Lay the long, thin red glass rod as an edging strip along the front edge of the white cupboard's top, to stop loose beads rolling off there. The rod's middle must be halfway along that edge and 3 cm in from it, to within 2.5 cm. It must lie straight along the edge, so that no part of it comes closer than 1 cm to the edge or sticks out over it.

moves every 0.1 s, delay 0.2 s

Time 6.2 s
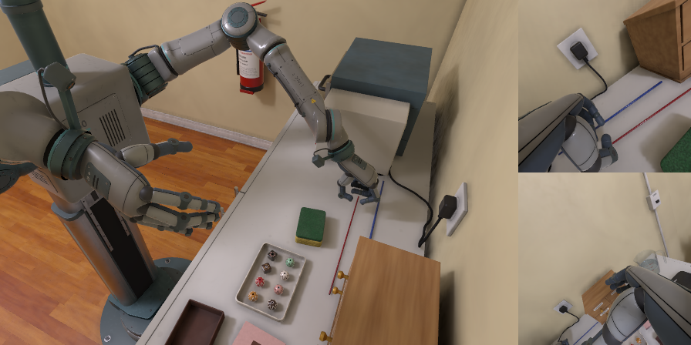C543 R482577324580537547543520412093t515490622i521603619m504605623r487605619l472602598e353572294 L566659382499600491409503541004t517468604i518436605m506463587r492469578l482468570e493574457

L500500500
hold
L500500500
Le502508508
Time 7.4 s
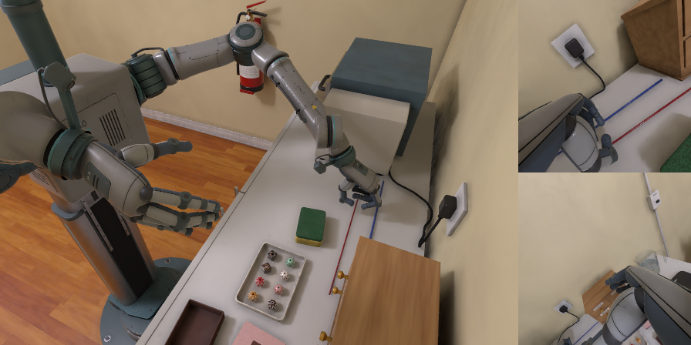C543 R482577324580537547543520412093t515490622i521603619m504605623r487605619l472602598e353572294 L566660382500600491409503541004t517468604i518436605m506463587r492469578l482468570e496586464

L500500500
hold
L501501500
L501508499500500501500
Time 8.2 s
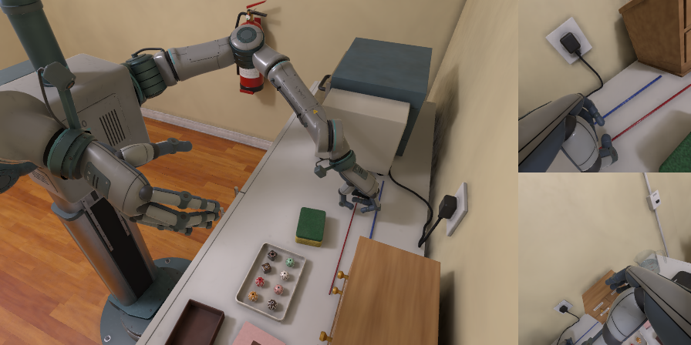C543 R482577324580537547543520412093t515490622i521603619m504605623r487605619l472602598e353572294 L567665382499600491409502541004t517468604i518436605m506463587r492469578l482468570e496588462

L500513500
L500509500
L500507501t500500501
Lt500500501
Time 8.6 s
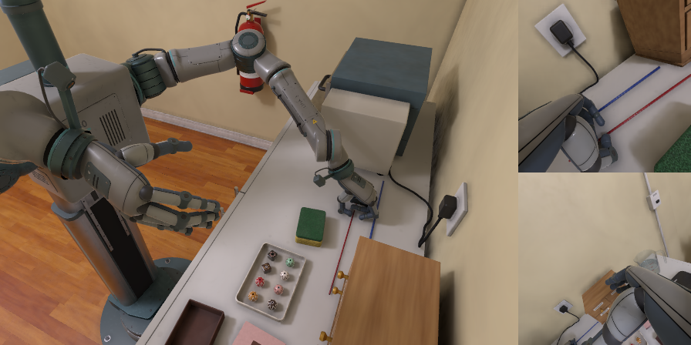C543 R482577324580537547543519412093t515490622i521603619m504605623r487605619l472602598e353572294 L567670381499600491409503541003t517468603i518436604m506463587r492469578l482468570e497590460

hold
L500506500t500500502
Li499500501
hold
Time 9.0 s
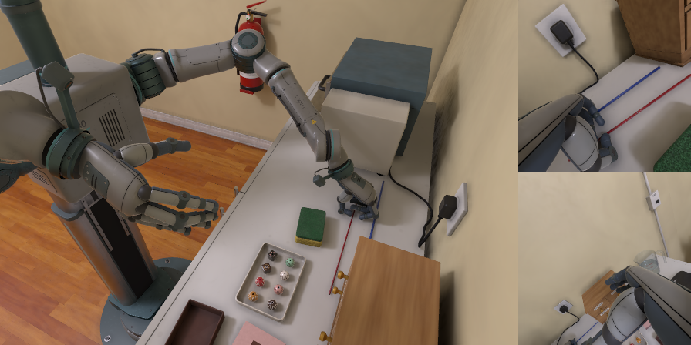C543 R482577324580537547543519412093t515490622i521603619m504605623r487605619l472602598e353572294 L567670381499600491409503541003t517467603i518436604m506463587r492469578l482468570e497590460

Lt500501502
Lt501501502
Lt501501503
Lt500496502i500504500
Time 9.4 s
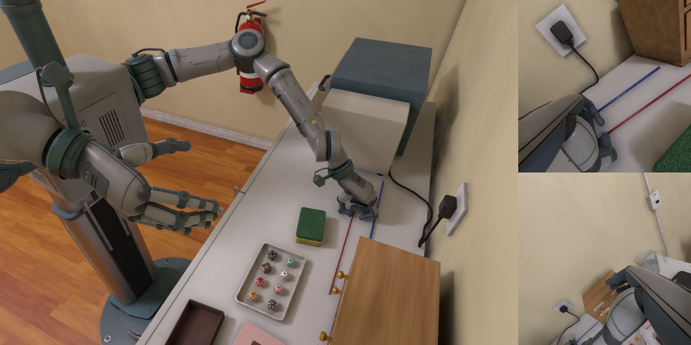C543 R481577324580537547543519412093t515490622i521603619m504605623r487605619l472602598e353572294 L567670381499600491409503541003t517467603i518436604m506463587r492469578l482468570e497590460

L500506501t500496501
Li501505499
L501505500i501505499
Li501505499
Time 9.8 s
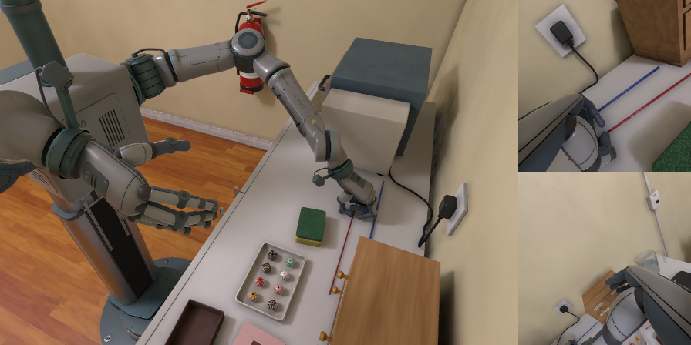C543 R481577324580537547543519412093t515490622i521603619m504605623r487605619l472601598e353572294 L567670381499600491409503541000t517464603i519440604m506463587r492469578l482468570e497590460

Lt500498501i500504499
Lt500498501i500504499
Lt500497501
Lt500497501
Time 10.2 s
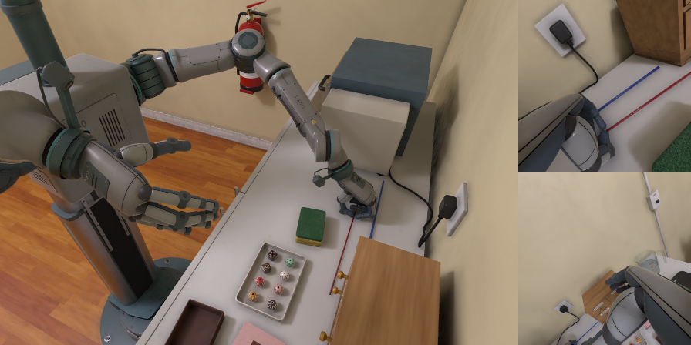C543 R482577324580537547543519412093t515490622i521603619m504605623r487605619l472602598e353572294 L567670381499600491409503541000t517462602i519445603m506463587r492469578l482468570e497590460

L501504501
Lt500497502
Lt501500500i501502498m500501499r500500499
Lt501498499i501505497m500502496r500501497l501500498
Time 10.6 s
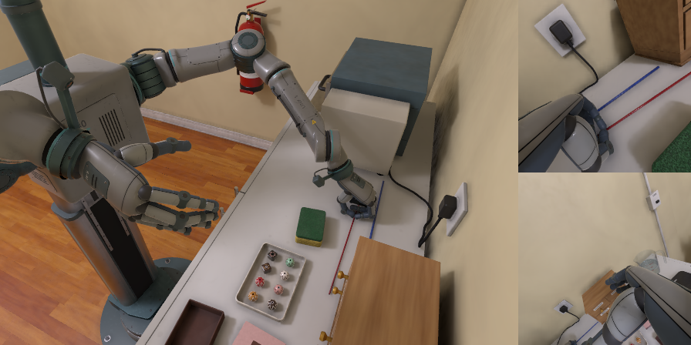C543 R482577324580537547543519412093t515490622i521603619m504605623r487605619l472602598e353572294 L567670381499600491409503541000t517460603i520446603m506463587r492469578l482468570e497590460

Lt501496497i501506496r500501496l502501496
L498504505500498500500m500502496r500501496
L495503511500496500500m500502496r500501496l502501496
L493503517500495501500i501506497m500502496r500501496l501501496
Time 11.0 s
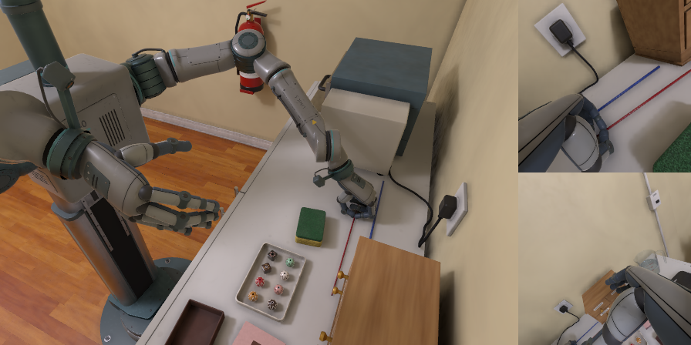C543 R482577324580537547543519412093t515490622i521603619m504605623r487605619l472602598e353572294 L567670382499600491408503540000t518460602i520447602m506465583r492470575l483469567e497589461

L491503521500493501500m500501496r500501496l501501496
L490504522500492500500m500501496r500501496l501501496
L491504520500493500500m500501496r500501496l501500497
L493504517501494500500m500501496r500501496l501500497
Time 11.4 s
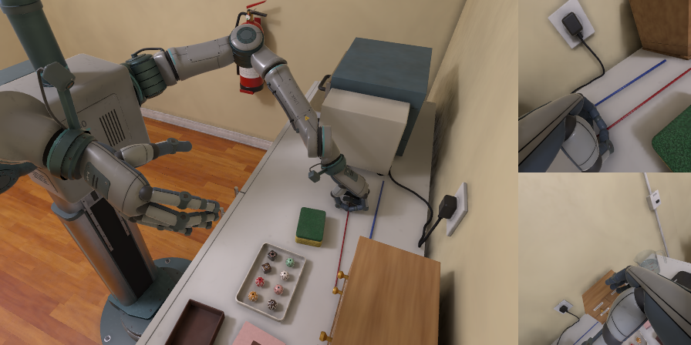C543 R482577324580537547543519412093t515490622i521603619m504605623r487605619l472602598e353572294 L563670389500599490405503531000t518460602i520448602m506467579r492471571l484470562e495588468

L494504513501495501500t500495498m500501496r500501496
L497504508m500501496r500500496l500499498
hold
L499504502500499500500m500500497r500500497l500499499
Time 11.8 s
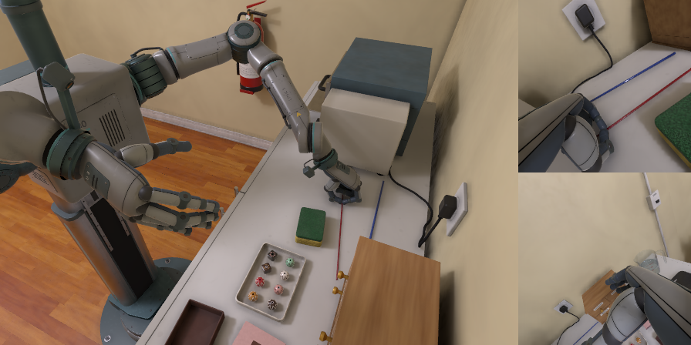C543 R482577324580537547543520412093t515490622i521603619m504605623r487605619l472602598e353572294 L561670394500600490403503524000t518460602i520448602m507468574r492472567l484470559e493587472

hold
Lm500499498r500500497
L499504502
L497504506501498500500
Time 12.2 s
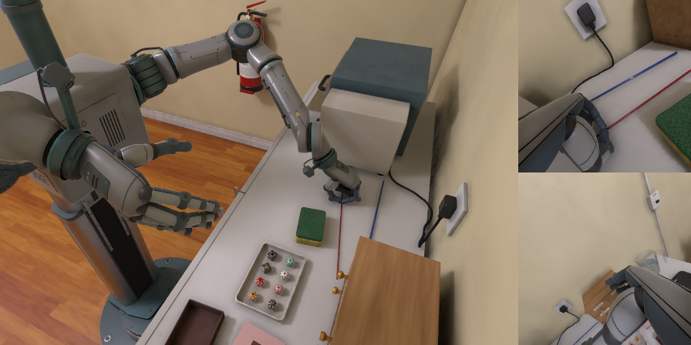C543 R482577324580537547543519412093t515490622i521603619m504605623r487605619l472602598e353572294 L561670394501599490403503524000t518460602i520448602m507468571r492472565l483469557e493587472

L495503510502495500500
L492503515501491500500
L489503519500488500500
L485503523501486500500
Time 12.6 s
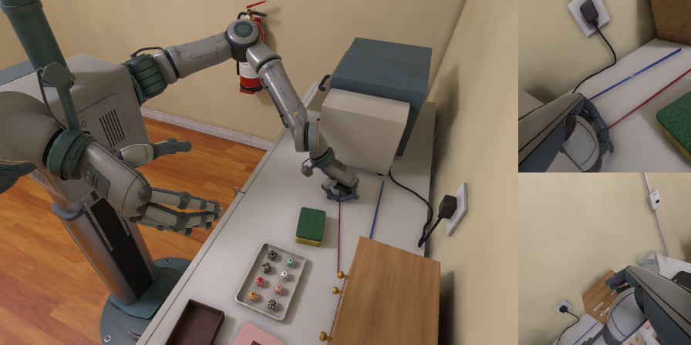C543 R482577324580537547543519412093t515490622i521603619m504605623r487605619l472602598e353572294 L558670399502600491401503514000t518460602i520448603m507468570r492472564l483469557e492587474

L482503525501484500500
L481503526500483500500
L479503529500482501500
L476503531501482501500
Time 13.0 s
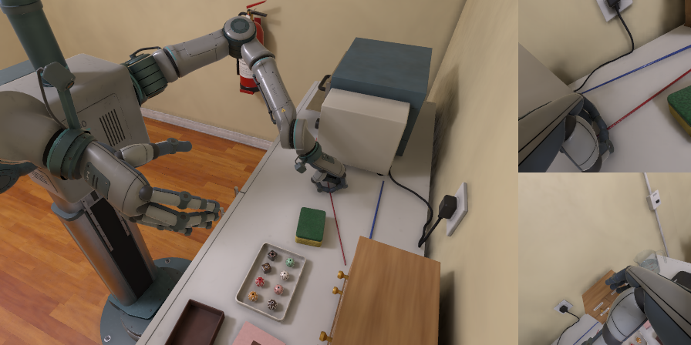C543 R482577324580537547543520412093t515490622i521603619m504605623r487605619l472602598e353572294 L552670407504600492400504494000t518460603i520448603m507468570r492472564l483469557e489587481

L474502532501483500500
L473502535500484500500
L473502536500486501500
L473502537501489501500
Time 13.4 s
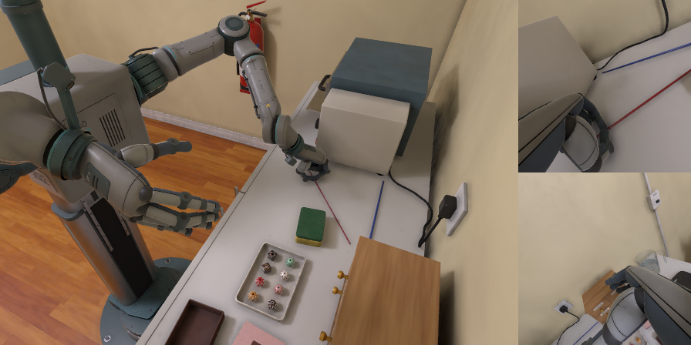C543 R482577324580537547543520412093t515490622i521603619m504605623r487605619l472602598e353572294 L541670421506600493405503470000t518460603i520448603m507468570r492472564l483469557e483591492

L476502537501492500500
L478501539501497500500
L482501539501503500500
L488501537500510500500
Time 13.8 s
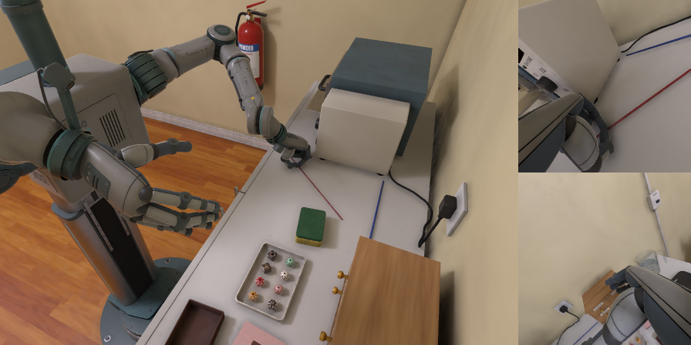C543 R482577324580537547543520412093t515490622i521603619m504605623r487605619l472602598e353572294 L531670436506600494409503459000t518460603i520448603m507468570r492472564l483469557e467605507

L492502532500515500500
L496502523501516500500
L497502515501517500500
L497502505501518500500
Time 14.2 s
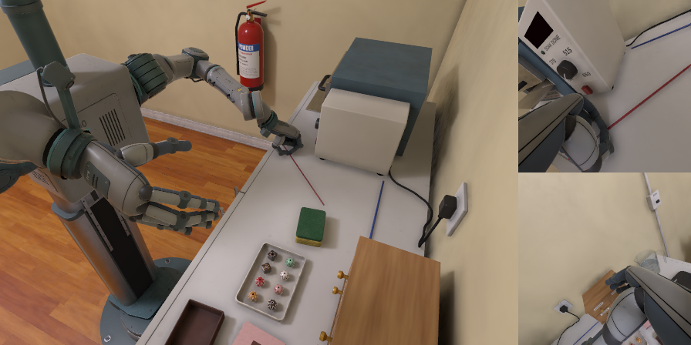C543 R482577324580537547543520412093t515490622i521603619m504605623r487605619l472602598e353572294 L527671450504600492402503480000t518460603i520448603m507468570r492472564l483469557e443622514

L496502497501518500500
L492503485500518500500
L488503473500517500500
L484503464500516500500
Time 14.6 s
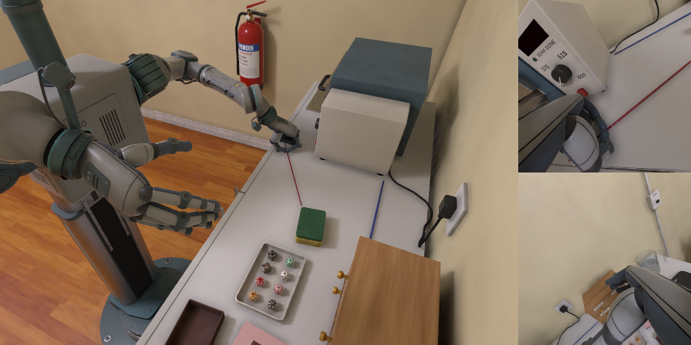C543 R482577325580537547543519412093t515490622i521603619m504605623r487605619l472602598e353572294 L524671447503600492400503506000t517460603i520448603m507468570r492472564l483469557e437623515

L483503460500514501500
L482503460500513501500
L481503462500512500500
L482503468499510500500
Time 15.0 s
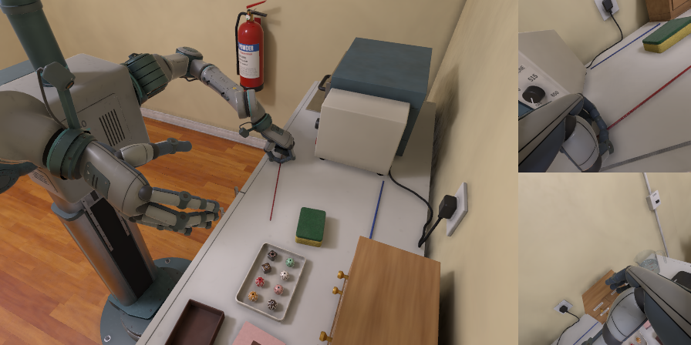C543 R482577324580537547543519412093t515490622i521603619m504605623r487605619l472602598e353572294 L518671432501600492403503524000t517460603i520448603m507468570r492472564l483469557e444619514

L483503473499509501500
L488503481500507501500
L491503486500506500500
L494503491
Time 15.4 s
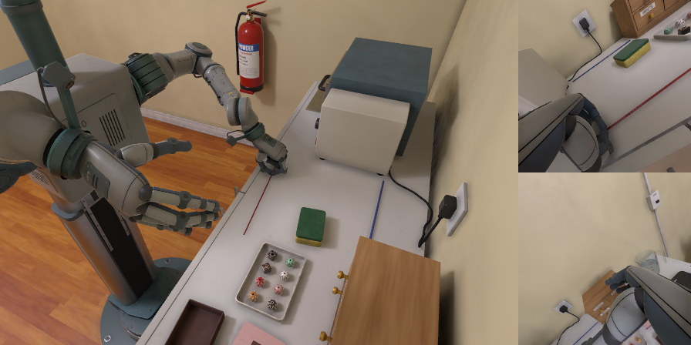C543 R482577324580537547543519412093t515490622i521603619m504605623r487605619l472602598e353572294 L512671421500600492407503536000t517460603i520448603m507468570r492472564l483469557e451616513

hold
hold
hold
L499502500t500497498i500503498r500500499
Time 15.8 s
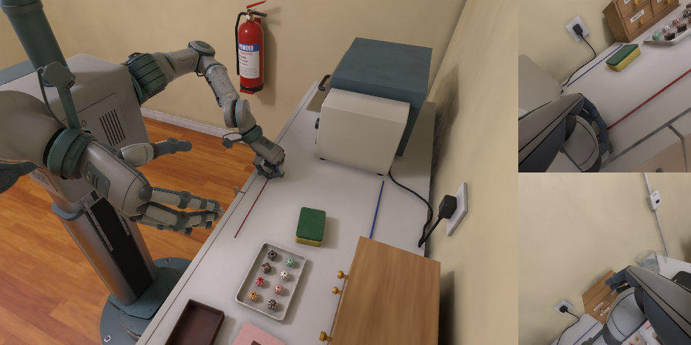C543 R482577324580537547543519412093t515490622i521603619m504605623r487605619l472602598e353572294 L511671419500600491408503539000t517460603i520448603m507468570r492472564l483469557e453615513

Lt501500500i500501500r500500499
L499501500t500502500i500498500r499500500
L499500500t500505501i499496501r499500500
L500496500t499511501i498487503m500500503r500500503l500500502
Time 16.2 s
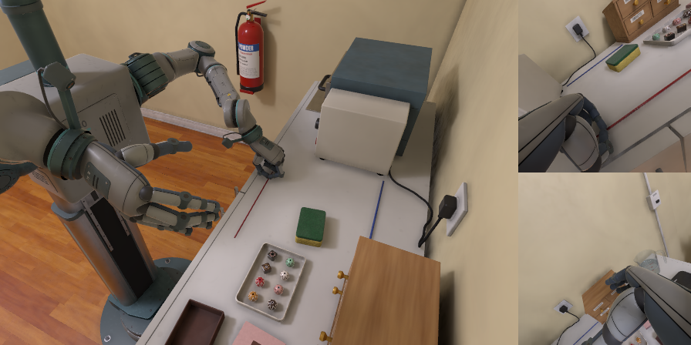C543 R482577324580537547543520412093t515490622i521603619m504605623r487605619l472602598e353572294 L511671419499600491408503539000t517460602i520447603m507468570r492472565l483469557e452615513

L501490499t498523503i496475502m500498506r500499506l500500508
L504482498499500498500t498521503m500499507l500500506
L507476497498500495500t500511502i499487500m500498511r499497507l500500506
L513468494496500490500i500497500m500498510r499498506l500499507
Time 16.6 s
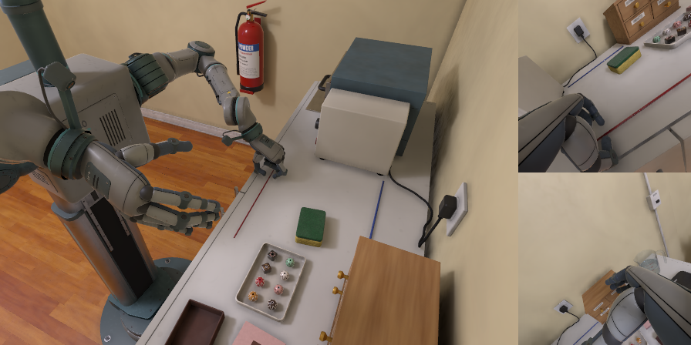C543 R482577324580537547543520412093t515490622i521603619m504605623r487605619l472602598e353572294 L511667419500600491408504539018t516479605i517426605m507466575r492471570l483469562e452615513

L520463491494500487500r499498505
L525464489493500486500m500498504l500498505
L529465487493500485500r500500502l500499502
L528470487493500486500l500499502
